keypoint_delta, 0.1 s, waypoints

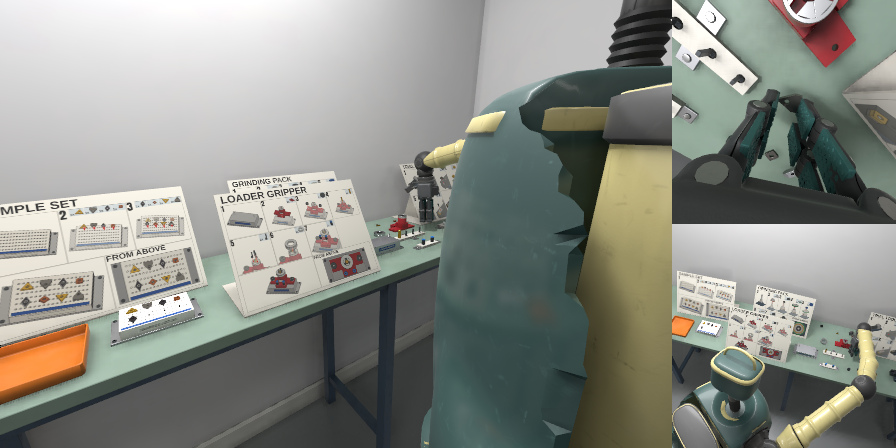R 380 335 1234, 8 100 -5, 45 0 89, 22. Base. Camera 1276, -1 28 96, 100 2 0

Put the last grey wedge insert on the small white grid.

R444429466483499504505500474 B500500499
